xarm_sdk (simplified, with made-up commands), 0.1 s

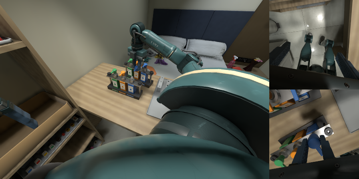R 444 -436 232, 0 0 -100, -100 -6 0, 28. L 334 112 331, 0 0 -100, 0 -100 0, 110. Base. Head -45 45. Camera 87 -58 545, 50 -50 -71, -71 -71 0
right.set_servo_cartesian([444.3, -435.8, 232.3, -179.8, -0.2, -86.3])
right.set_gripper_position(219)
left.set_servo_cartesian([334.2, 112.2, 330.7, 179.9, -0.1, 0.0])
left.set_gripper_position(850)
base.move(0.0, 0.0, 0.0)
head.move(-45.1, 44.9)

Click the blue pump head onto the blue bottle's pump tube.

right.set_servo_cartesian([449.1, -405.8, 231.9, -179.6, 0.7, -88.7])
right.set_gripper_position(149)
left.set_servo_cartesian([334.4, 112.1, 330.8, 179.9, -0.1, 0.0])
base.move(0.1, -0.1, 0.0)
head.move(-44.9, 44.9)
